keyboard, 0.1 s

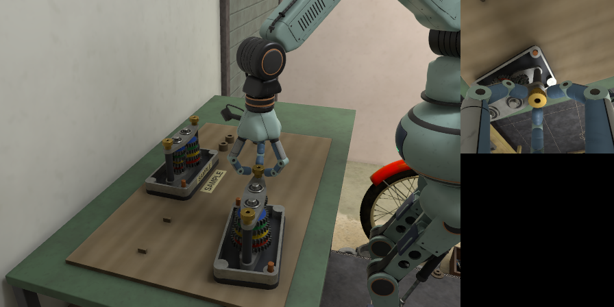R 59 441 778, 0 100 0, 94 0 35, 33, tips 0 -24 132, 21 12 133, -21 12 133. Base. Camera 1353, 0 45 89, 100 1 0

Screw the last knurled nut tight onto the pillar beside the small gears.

> x2 thumb 0 2 0 index -2 -1 0 middle 2 -1 0
